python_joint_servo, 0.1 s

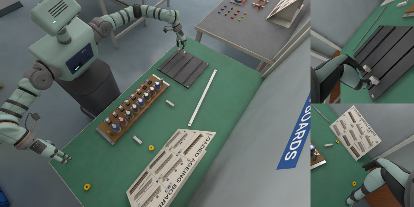R joints 36 86 20 109 119 -115 63, 501 -420 231, 0 0 -100, 100 0 0, 81, tips 13 -10 103, 18 89 104, 3 90 105. L joints 22 85 4 86 108 -72 14, 552 528 71, 0 -1 -100, -99 13 0, 14, tips 13 -21 104, 12 -58 106, 5 -36 62. Torso joints 121. Base. Camera 892 -281 832, -28 37 -89, 84 55 -3
right.servo_j([0.630, 1.498, 0.352, 1.897, 2.074, -2.010, 1.108])
right.gripper.move(0.081)
right.move_thumb(0.013, -0.010, 0.103)
right.move_index(0.018, 0.089, 0.104)
right.move_middle(0.003, 0.090, 0.105)
left.servo_j([0.385, 1.490, 0.078, 1.503, 1.880, -1.250, 0.246])
left.gripper.move(0.014)
left.move_thumb(0.013, -0.021, 0.104)
left.move_index(0.012, -0.058, 0.106)
left.move_middle(0.005, -0.036, 0.062)
torso.move(0.121)
base.move(0.000, 0.000, 0.000)

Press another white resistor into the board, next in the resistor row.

left.servo_j([0.381, 1.490, 0.076, 1.508, 1.871, -1.246, 0.251])
left.move_middle(0.005, -0.036, 0.061)
